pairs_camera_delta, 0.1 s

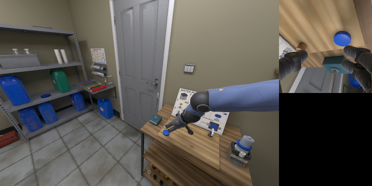R 261 240 685, 2 51 86, -92 36 -19, 66, tips 0 -45 177, 15 43 178, -15 43 178. Base. Camera 640, 0 -91 -42

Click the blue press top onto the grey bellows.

position x=-29 y=+26 z=+27 rotation rx=+0.0 ry=-1.7 rz=-3.1 grip=-1 thumb thumb_x=+0 thumb_y=+0 thumb_z=+0 index index_x=+0 index_y=+0 index_z=+0 middle middle_x=+0 middle_y=+0 middle_z=+0 | base forward=+0 left=+0 turn_left=+0.0
